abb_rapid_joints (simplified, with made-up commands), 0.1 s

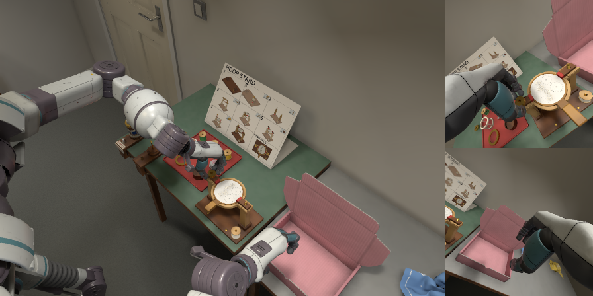R joints 69 78 -49 126 52 -48 34, 667 -325 324, 34 3 -94, 88 34 33, 56, tips 21 20 153, 30 96 155, 6 96 154. L joints 86 43 -79 123 36 -95 88, 640 95 185, 1 0 -100, -97 -24 -1, 26, tips 21 -33 153, 34 -79 155, 9 -79 155. Torso joints 508. Base. Camera 430 -628 1164, 22 62 -75, 93 -36 -3
T_ROB_R: MoveAbsJ [68.9,78.0,-48.8,126.0,51.7,-48.1,34.3], v10, fine, tool0;
T_ROB_R: g_MoveTo 55.7;
T_ROB_R: Set_thumb [21.5,20.0,153.4];
T_ROB_R: Set_index [29.6,96.0,154.8];
T_ROB_R: Set_middle [5.9,96.2,154.5];
T_ROB_L: MoveAbsJ [86.0,42.9,-78.7,123.2,35.9,-95.0,88.2], v10, fine, tool0;
T_ROB_L: g_MoveTo 25.6;
T_ROB_L: Set_thumb [21.3,-33.3,153.2];
T_ROB_L: Set_index [33.7,-79.2,154.6];
T_ROB_L: Set_middle [9.3,-79.3,154.7];
Set_torso [508.2];
Set_base [0.0,0.0,0.0];

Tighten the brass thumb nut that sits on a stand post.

T_ROB_R: MoveAbsJ [68.9,78.0,-48.8,126.0,51.7,-48.2,34.3], v10, fine, tool0;
T_ROB_R: g_MoveTo 55.4;
T_ROB_R: Set_thumb [21.5,20.2,153.4];
T_ROB_R: Set_index [29.6,96.2,154.8];
T_ROB_R: Set_middle [5.9,95.7,154.5];
T_ROB_L: MoveAbsJ [87.0,48.7,-79.3,123.6,41.0,-77.0,67.6], v300, fine, tool0;
T_ROB_L: g_MoveTo 7.8;
T_ROB_L: Set_thumb [22.3,-42.2,151.2];
T_ROB_L: Set_index [33.7,-78.2,153.6];
T_ROB_L: Set_middle [8.3,-75.3,152.7];
